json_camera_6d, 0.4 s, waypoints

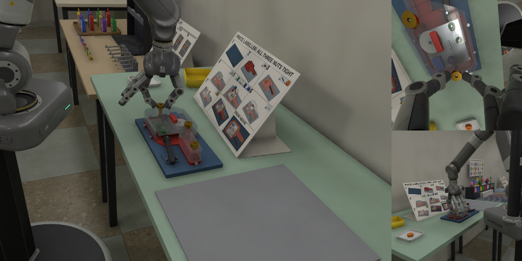R -114 -93 1127, -9 86 51, -100 -5 -8, 23, tips 0 -25 176, 30 118 162, 0 22 178, -30 119 162. Base. Camera 1450, 9 -86 -51
{"arm": {"position": [-0.114, -0.093, 1.127], "rotation": [0.043, 0.514, -0.857, -0.995, -0.053, -0.082], "gripper": 0.023, "thumb": [0.000, -0.025, 0.176], "index": [0.030, 0.118, 0.162], "middle": [0.000, 0.022, 0.178], "ring": [-0.030, 0.119, 0.162]}, "base": [0.000, 0.000, 0.000]}

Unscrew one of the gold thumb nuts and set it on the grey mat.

{"arm": {"position": [-0.114, -0.094, 1.126], "rotation": [-0.464, 0.416, -0.782, -0.882, -0.304, 0.361], "gripper": 0.034, "thumb": [0.000, -0.030, 0.176], "index": [0.030, 0.123, 0.158], "middle": [0.000, 0.027, 0.178], "ring": [-0.030, 0.123, 0.158]}, "base": [0.000, 0.000, 0.000]}
